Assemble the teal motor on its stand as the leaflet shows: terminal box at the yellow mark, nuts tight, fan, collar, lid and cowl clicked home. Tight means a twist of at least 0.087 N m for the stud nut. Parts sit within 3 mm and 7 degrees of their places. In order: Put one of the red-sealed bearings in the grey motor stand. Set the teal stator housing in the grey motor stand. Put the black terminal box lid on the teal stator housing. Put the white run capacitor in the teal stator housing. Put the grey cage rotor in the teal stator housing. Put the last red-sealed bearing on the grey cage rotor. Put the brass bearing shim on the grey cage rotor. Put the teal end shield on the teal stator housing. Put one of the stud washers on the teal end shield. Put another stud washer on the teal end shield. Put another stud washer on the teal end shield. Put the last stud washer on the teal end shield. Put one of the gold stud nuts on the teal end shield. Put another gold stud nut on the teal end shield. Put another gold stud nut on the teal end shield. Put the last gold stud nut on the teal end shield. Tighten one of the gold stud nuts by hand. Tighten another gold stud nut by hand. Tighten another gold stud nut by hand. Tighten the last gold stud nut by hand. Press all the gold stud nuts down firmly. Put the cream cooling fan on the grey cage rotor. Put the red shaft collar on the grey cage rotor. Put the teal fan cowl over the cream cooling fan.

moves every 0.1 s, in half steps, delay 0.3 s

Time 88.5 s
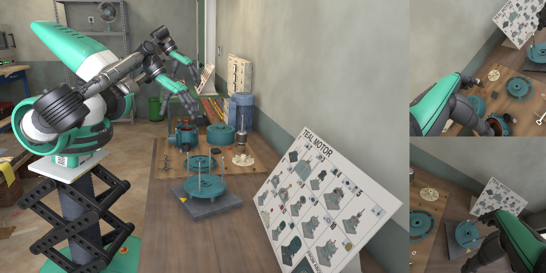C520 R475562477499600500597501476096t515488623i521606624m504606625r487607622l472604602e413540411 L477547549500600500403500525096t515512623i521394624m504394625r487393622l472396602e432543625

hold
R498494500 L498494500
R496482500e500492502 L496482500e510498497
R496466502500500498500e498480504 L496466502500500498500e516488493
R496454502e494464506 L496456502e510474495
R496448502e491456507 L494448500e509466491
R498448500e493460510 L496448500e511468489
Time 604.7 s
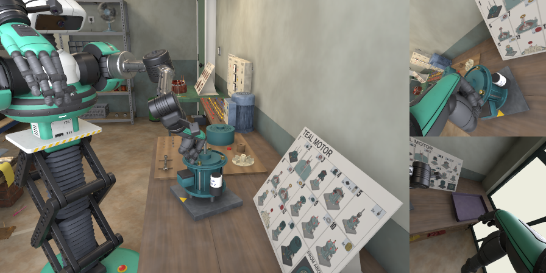C520 R419527389499600501580501440096t515488623i521606624m504606625r487607622l472604602e327517381 L489587441487598515425500434000t521456580i518453624m506456574r490460567l478461560e459524500

L499500508500536502500e516484537
L499498508500536500500e514484535
L497500510500536500500e514486537
L497498508500536500500e513488539
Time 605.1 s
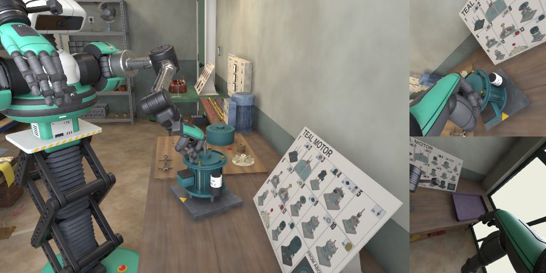C520 R419527389499600501580501440096t515488623i521606624m504606625r487607622l472604602e327517381 L488587443492598518409500458000t521456580i518453624m506456574r490460567l478461560e463521507

L497500508500536500500e512488537
L497500508500534500500
L498496504498520502500
L498502504500506502500
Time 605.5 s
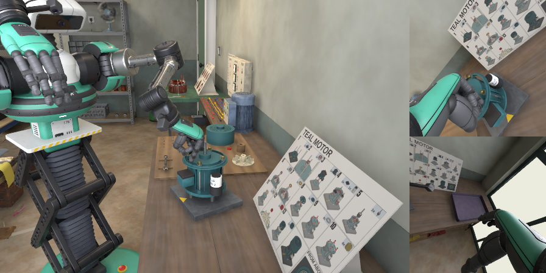C520 R419527390499600501580501440096t515488623i521606624m504606625r487607622l472604602e327517381 L488587445497598519401500484000t521456580i518453624m506456574r490460567l478461560e466518514

hold
L500500500500500500500
L502500496
L505502478
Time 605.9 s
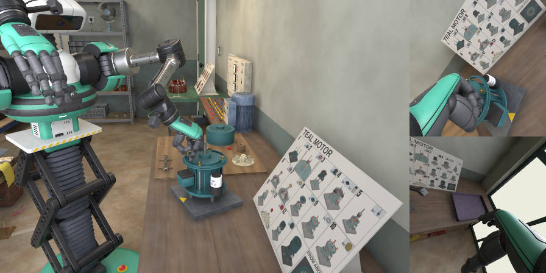C520 R419527390499600500580501440096t515488623i521606624m504606625r487607622l472604602e327517381 L488587446500598519400500500000t521456580i518453624m506456574r490460567l478461560e468516519

L513506461
L526508468
L537506490
L527504520
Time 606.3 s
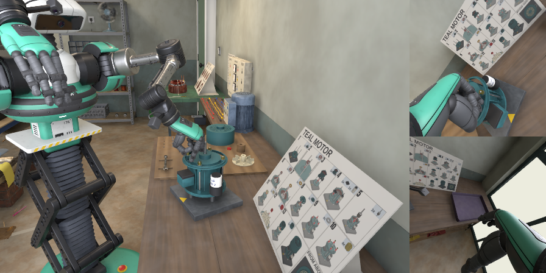C520 R419527390499600500580501440096t515488623i521606624m504606625r487607622l472604602e327517381 L489587444500598519400500501000t521456580i518453624m506456574r490460567l478461560e467517518

L509502541
L500500534
Li499499500
hold
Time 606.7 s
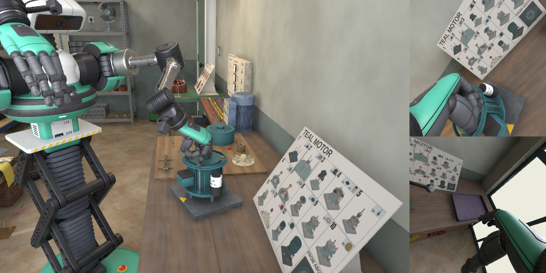C520 R419527389499600501580501440096t515488623i521606624m504606625r487607622l472604602e327517381 L495589441500598519400499501000t521456580i518453624m506456574r490460567l478461560e467519516

hold
Li498498501
hold
hold
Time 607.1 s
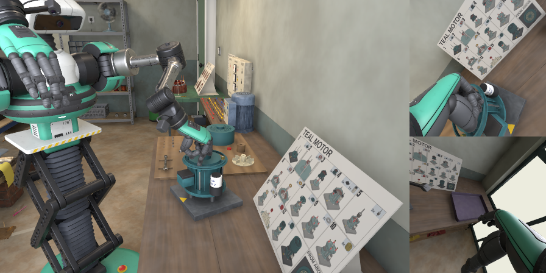C520 R419528388499600501580501440096t515488623i521606624m504606625r487607622l472604602e327517381 L495589441500598517400500502000t521456580i519452625m506456574r490460567l478461560e468519518

L498502530i498499500
L492502530
L486502529i498501499e500490504
Li498502499e500492504
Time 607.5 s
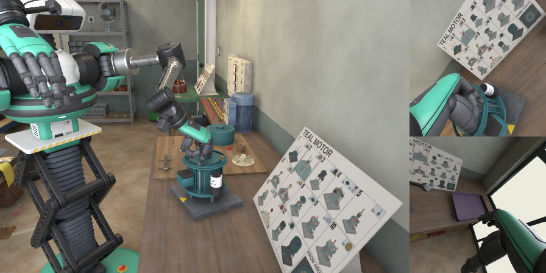C520 R419528388499600501580501440096t515488623i521606624m504606625r487607622l472604602e327517381 L495589442500598517400500502000t521456580i518450625m506456574r490460567l478461560e468519518

Li497504499
L496504530504496500500i498507498
Li498508498
hold
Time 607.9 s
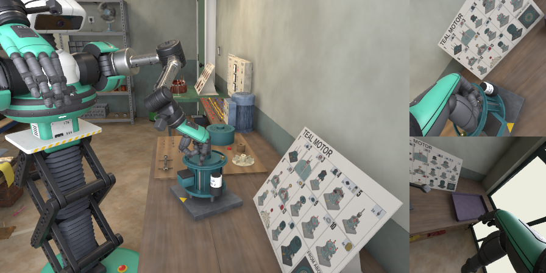C520 R419528388499600501580501440096t515488623i521606624m504606625r487607622l472604602e327517381 L493588441501599517400500502000t521456580i517444627m506456574r490460567l478461560e468517518

L494502532i499508497
L486500533i500510497
L476500532i500511496
L470500534i501513496
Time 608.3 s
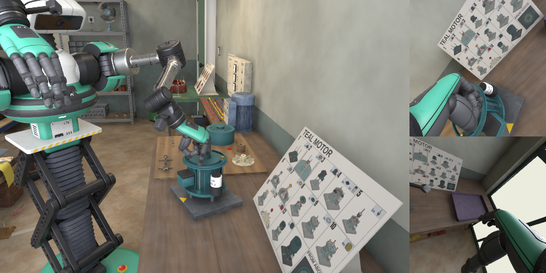C520 R420528388499600501580501440096t515488623i521606624m504606625r487607622l472604602e327517381 L493588441501599516400501502000t521456580i516446626m506456574r490460567l478461560e468518518

L468500534i501514496
L472498528i502520494
L476496524i502522494
L486496529i503525493
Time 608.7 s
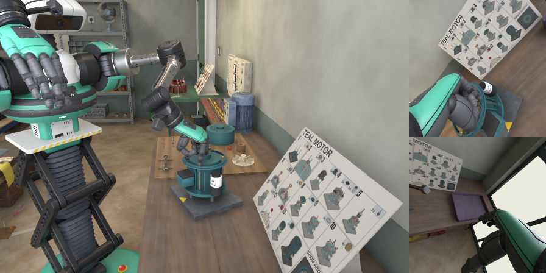C520 R420528388499600501580502440096t515488623i521606624m504606625r487607622l472604602e327517381 L491588441501599516400501503000t521456580i515439628m506456574r490460567l478461560e468517518

L495494538i503528492
Li503529491
L492496534i503529490
Li503529490
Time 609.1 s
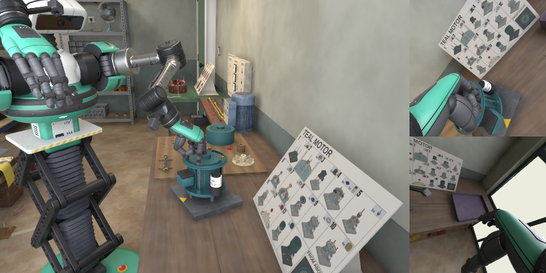C520 R420528388499600501580501440096t515488623i521606624m504606625r487607622l472604602e327517381 L490588441501599516400501503000t521456580i516436628m506456574r490460567l478461560e467517518

L488500527i501528489
Li503529489
L495494510i499500500
L503492490i498493503
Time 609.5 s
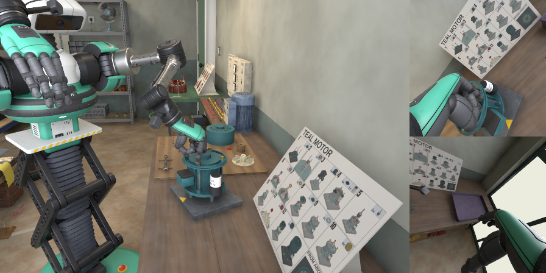C520 R420528388499600501580501440096t515488623i521606624m504606625r487607622l472604602e327517381 L490587442501599516400501503000t521456580i519442628m506456574r490460567l478461560e468517519

L507486478i499492503
L507482478
L505482484i500498501
L503488492
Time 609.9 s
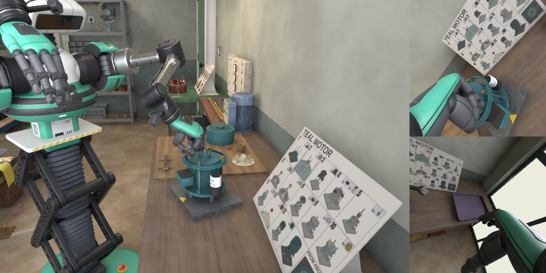C520 R419527391499600500580501440096t515488623i521606624m504606625r487607622l472604602e327517381 L489586446500598518400500500000t521457581i518458622m506456574r490460567l478461560e468517520

Li499498501
hold
hold
hold
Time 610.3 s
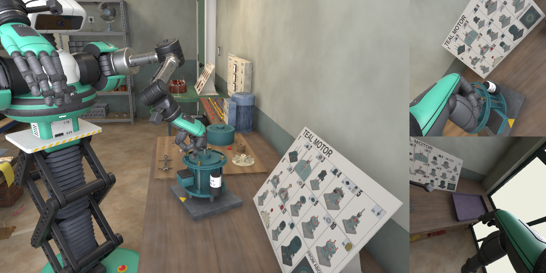C520 R419527389499600501580501440096t515488623i521606624m504606625r487607622l472604602e327517381 L491583442500598519400500500000t521456581i518454624m506456574r490460567l478461560e467516517

hold
L493504518
L488510531502500500500
L492516524
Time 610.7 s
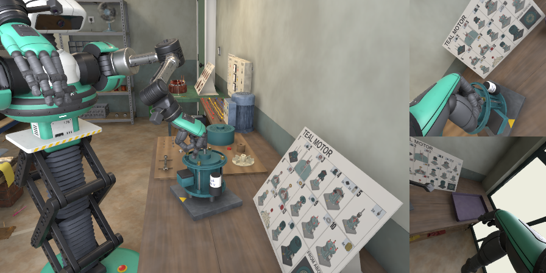C520 R419527389499600501580501440096t515488623i521606624m504606625r487607622l472604602e327517381 L491583442500598519400500500000t521456580i517453624m506456574r490460567l478461560e467516517

L497518508e500498500
Le498496498
hold
hold
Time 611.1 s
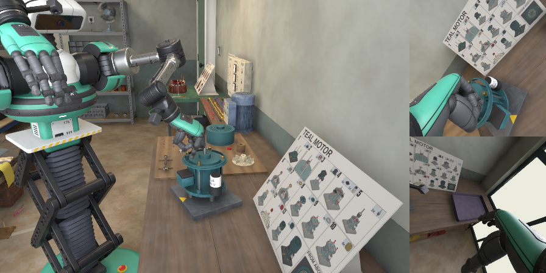C520 R419527390499600500580501440096t515488623i521606624m504606625r487607622l472604602e327517381 L489585446500598519400500500000t521456580i517453624m506456574r490460567l478461560e468517520

L500500502
hold
hold
L499502478
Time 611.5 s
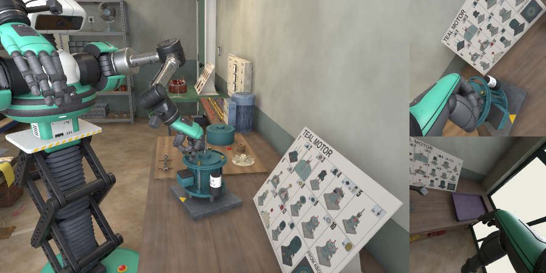C520 R419527389499600501580501440096t515488623i521606624m504606625r487607622l472604602e327517381 L489587446500598520400500501000t521456580i517453624m506456574r490460567l478461560e468516519

L501506460498500500500
L516506469
L533506492
L527504520
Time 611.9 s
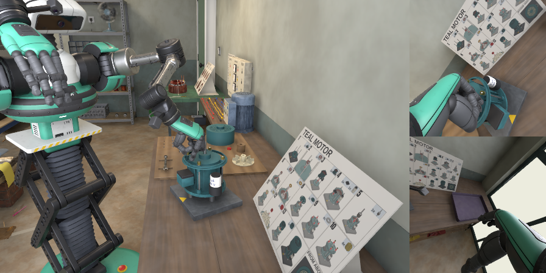C520 R419527390499600500580501440096t515488623i521606624m504606625r487607622l472604602e327517381 L489587444500598519400500500000t521456580i517453624m506456574r490460567l478461560e467517518

L509502539
L502500534
L500500530
Li499497501
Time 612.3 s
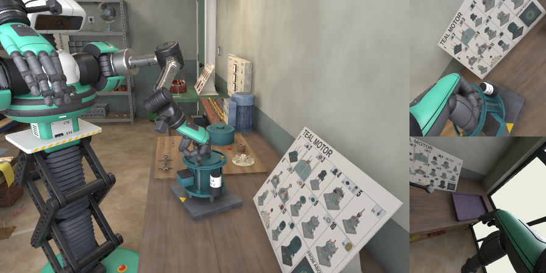C520 R419527389499600501580501440096t515488623i521606624m504606625r487607622l472604602e327517381 L494589441500598518400500501000t521456580i518454624m506456574r490460567l478461560e467519516

hold
Li498493502
Li498491503
Li499496501
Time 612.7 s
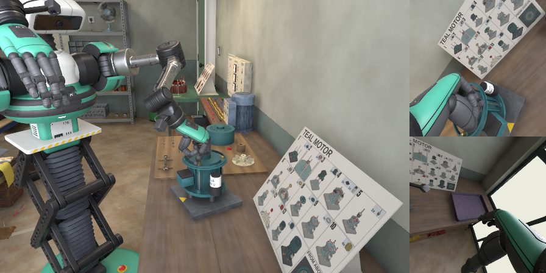C520 R419528388499600501580501440096t515488623i521606624m504606625r487607622l472604602e327517381 L493589443500598518400500501000t521457580i518458623m506456574r490460567l478461560e468518519

L498500496i499496501
L490498495
L484498495i499495502
Li499495502
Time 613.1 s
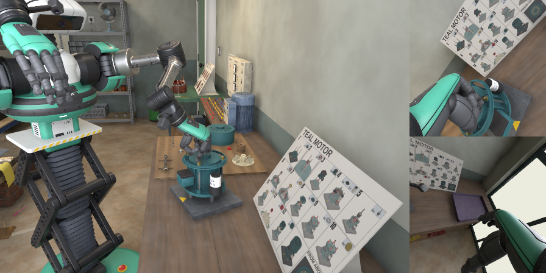C520 R419527390499600500580501440096t515488623i521606624m504606625r487607622l472604602e327517381 L494588447500598519400500500000t521457580i518455623m506456574r490460567l478461560e468518520

L496500500i499496501
Li500499500
Li500501500
hold
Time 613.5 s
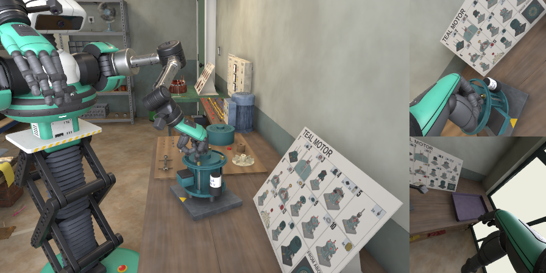C520 R419527390499600501580501440096t515488623i521606624m504606625r487607622l472604602e327517381 L492588446500598519400500500000t521456580i517452625m506456574r490460567l478461560e468518520

hold
L492498499
L482498501
L478498501
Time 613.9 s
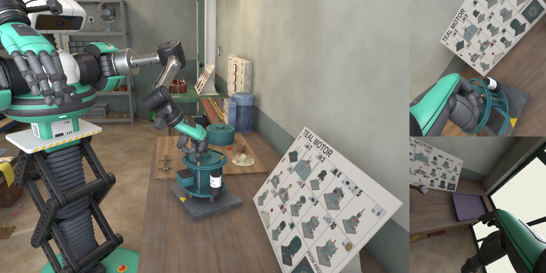C520 R419527390499600501580501440096t515488623i521606624m504606625r487607622l472604602e327517381 L492588446500598519400500500000t521456580i517452625m506456574r490460567l478461560e468518520

L480496499
L484494493e495488490
L491492489e495492490
L502494498e500500500
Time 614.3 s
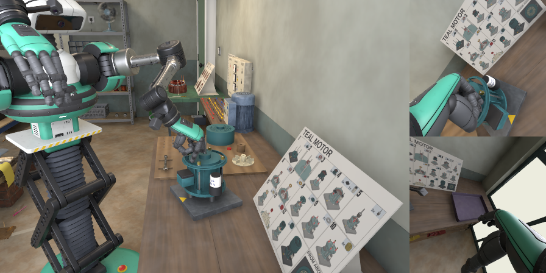C520 R419527390499600501580501440096t515488623i521606624m504606625r487607622l472604602e327517381 L489588446500598519400500500000t521456580i517453624m506456574r490460567l478461560e468518520

L511498511e503496512
L509500513e503500510
Le502498506
L500498500
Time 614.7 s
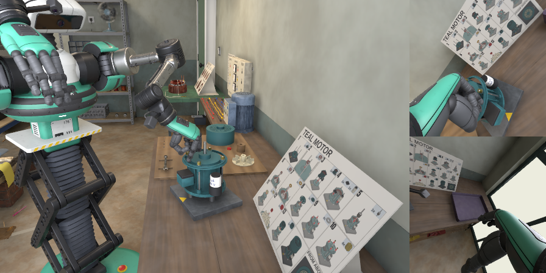C520 R419527389499600501580501440096t515488623i521606624m504606625r487607622l472604602e327516381 L487587444500598519400500500000t521456580i517453624m506456574r490460567l478461560e467516518

hold
hold
hold
L500500498500486500500
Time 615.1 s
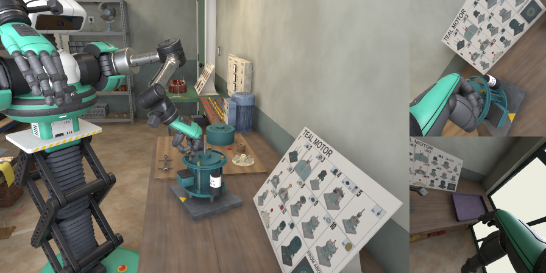C520 R419527390499600500580501440096t515488623i521606624m504606625r487607622l472604602e327517381 L488587446500598519400500500000t521456580i517453624m506456574r490460567l478461560e468516520

L502500494500470500500
L503500490500464500500
L501500490502464500500
L501500492502464500500
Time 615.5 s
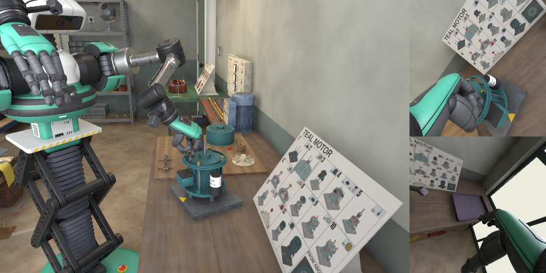C520 R419527390499600500580501440096t515488623i521606624m504606625r487607622l472604602e327517381 L488587446499598519400500496000t521456580i517453624m506456574r490460567l478461560e467516518

L503498492500462500500
L503500492500462498500
L501500492500466498500
L500500496500480500500
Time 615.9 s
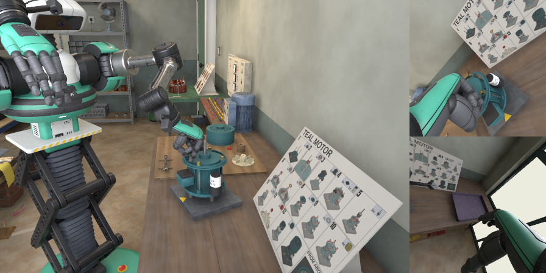C520 R419527389499600501580501440096t515488623i521606624m504606625r487607622l472604602e327517381 L488587444494598518405500469000t521456580i517453624m506456574r490460567l478461560e465519510

hold
hold
hold
L513502485
